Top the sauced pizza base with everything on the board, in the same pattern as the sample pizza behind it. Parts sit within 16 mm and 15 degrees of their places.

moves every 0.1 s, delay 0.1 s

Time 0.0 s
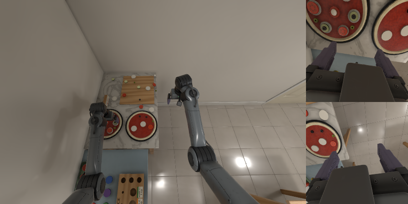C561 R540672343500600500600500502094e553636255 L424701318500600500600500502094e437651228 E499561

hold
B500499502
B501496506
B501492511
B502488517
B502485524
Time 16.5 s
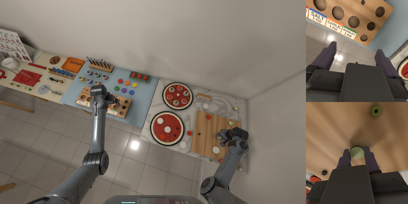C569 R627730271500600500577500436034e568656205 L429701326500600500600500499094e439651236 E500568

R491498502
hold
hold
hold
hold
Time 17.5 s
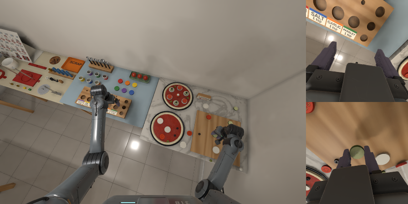C569 R616723274500600500577500436034e562655202 L429701326500600500600500499094e439651236 E500568

R450494514
R448496515
R448498516
R448499516
R447500516
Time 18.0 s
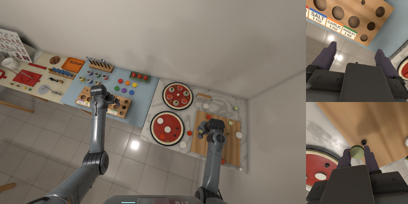C569 R588720283500600500577500436034e563655196 L429701326500600500600500499094e439651236 E500568

R447501515
R447502516
R448503516
R448504516
R448505515
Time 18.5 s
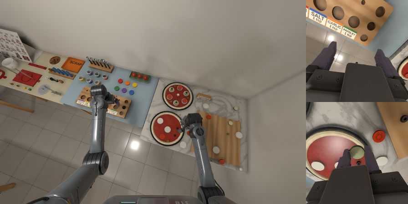C569 R558721292500600500576500436034e566655203 L429701326500600500600500499094e439651236 E500568

R448505515
R448506516
R449508515
R454509513
R462510511
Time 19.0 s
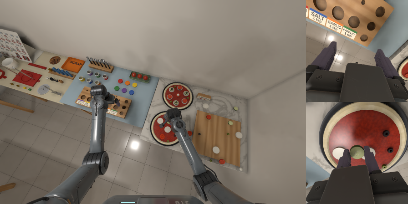C569 R528725301500600500577500436034e560655218 L429701326500600500600500499094e439651236 E500568

R474511508
R484510505
R493506502
hold
hold
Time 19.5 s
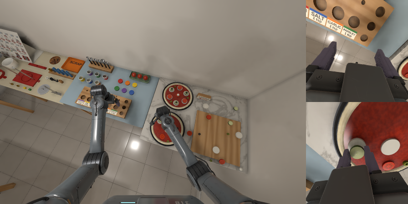C569 R520730303500600500576500436034e556654223 L429701326500600500600500499094e439651236 E500568

R501507500
R501513500
R500511500
R500507500500500500505
hold
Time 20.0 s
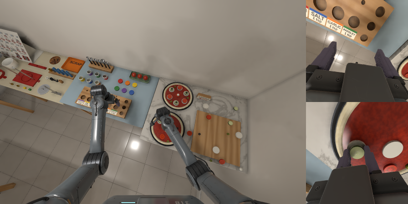C569 R520734303500600500576500436034e555653224 L429701326500600500600500499094e439651236 E500568

hold
hold
hold
hold
R501493500
R504485499500500500487
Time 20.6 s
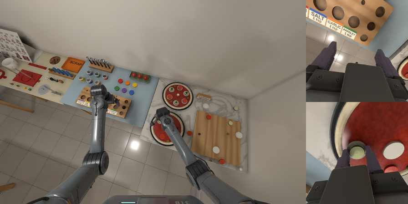C569 R520733303500600500576500436039e556653224 L429701326500600500600500499094e439651236 E500568

R513480494
R524480489
R535484484
R542489481
R545496480
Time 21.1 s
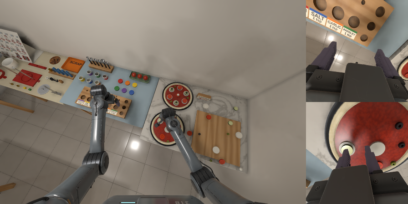C569 R532724298500600500577500436026e563655212 L429701326500600500600500499094e439651236 E500568

R544503481
R538508483
R530511487
R518512492
R509512496
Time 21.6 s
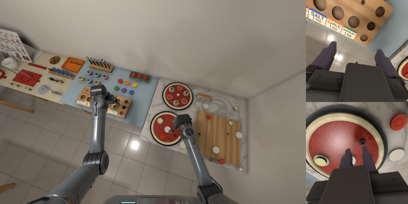C569 R552727289500600500577500436026e566655200 L429701326500600500600500499094e439651236 E500568

R504508498
hold
R500500500
hold
hold
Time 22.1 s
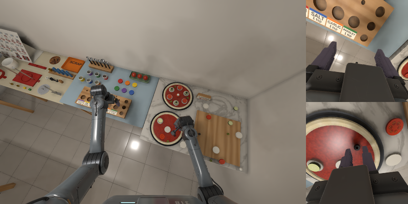C569 R554730288500600500577500436026e566655200 L429701326500600500600500499094e439651236 E500568

hold
R500507500500499500500
R501513499
R500513499
R500511500500500500491e503500503
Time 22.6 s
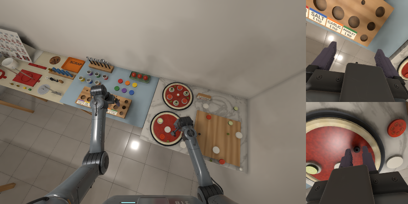C569 R554734288500600500577500436026e566655201 L429701326500600500600500499094e439651236 E500568

R500508500
R501505500
hold
hold
R500500500
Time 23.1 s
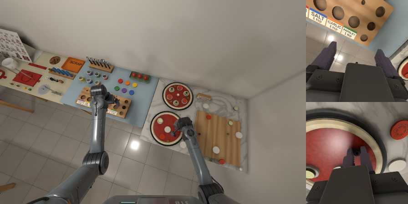C569 R554736288500600500577500436017e567655202 L429701326500600500600500499094e439651236 E500568

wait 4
R500500500500500500503
hold
R500500500500500500497
hold
R500500500500500500496
hold
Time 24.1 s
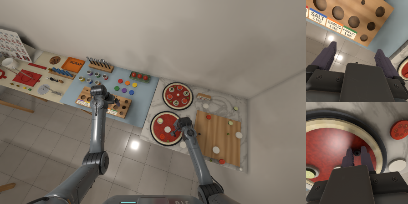C569 R554736288500600500577500436018e567655202 L429701326500600500600500499094e439651236 E500568

hold
hold
hold
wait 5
R499493500
R497485501
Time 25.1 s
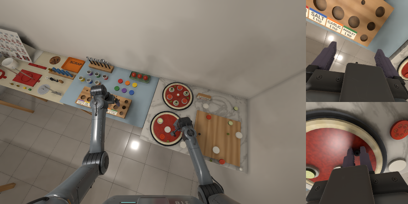C569 R554734288500600500577500436017e567655202 L429701326500600500600500499094e439651236 E500568

R488478506
R477476511
R465478517
R459484519500501500500
R456490520
